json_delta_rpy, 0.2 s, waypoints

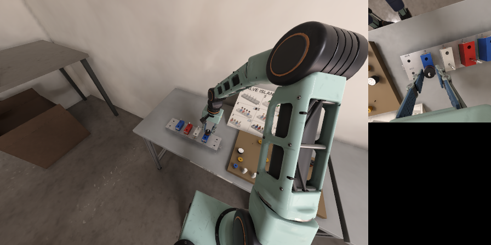R 463 210 72, 0 0 -100, 9 100 0, 37. Base. Head 24 50. Camera -10 166 693, 59 26 -77, 40 -92 0

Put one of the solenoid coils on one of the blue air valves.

{"arm": {"position": {"x": -0.1, "y": -0.1, "z": 0.0}, "grip": 0.29}, "base": {"forward": -0.1, "left": -0.2, "turn_left": 0.0}}
